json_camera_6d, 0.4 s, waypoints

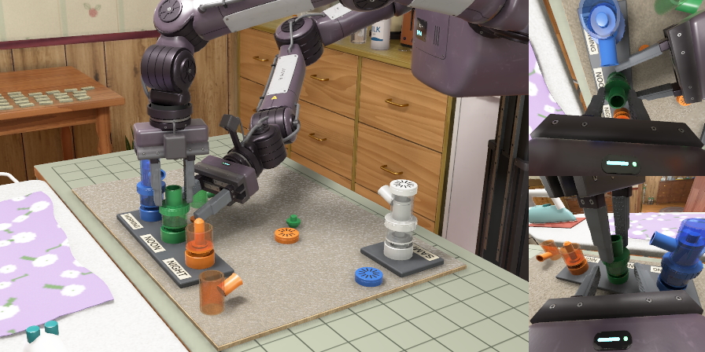R -128 55 1145, -63 52 -58, -76 -24 61, 58. L -147 32 1113, -1 94 35, 96 -9 28, 38. Base. Camera 1371, 1 -94 -35
{"right": {"position": [-0.128, 0.055, 1.145], "rotation": [-0.184, -0.819, -0.544, -0.756, -0.235, 0.610], "gripper": 0.058}, "left": {"position": [-0.147, 0.032, 1.113], "rotation": [-0.291, -0.339, 0.895, 0.957, -0.092, 0.276], "gripper": 0.038}, "base": [0.000, 0.000, 0.000]}

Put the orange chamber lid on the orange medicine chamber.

{"right": {"position": [-0.132, -0.027, 1.173], "rotation": [-0.217, -0.792, -0.571, -0.755, -0.234, 0.612], "gripper": 0.058}, "left": {"position": [-0.146, 0.011, 1.107], "rotation": [-0.295, -0.339, 0.893, 0.955, -0.095, 0.280], "gripper": 0.038}, "base": [0.000, 0.000, 0.000]}
